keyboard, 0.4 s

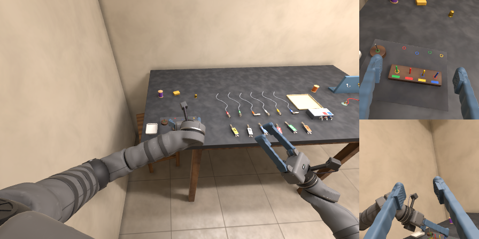R 269 393 346, -65 -53 54, 64 0 77, 50. L 24 563 571, -7 57 82, 100 0 9, 124. Camera 631, 0 69 72, 100 0 0

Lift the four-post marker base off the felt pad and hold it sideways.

L> f31 w5
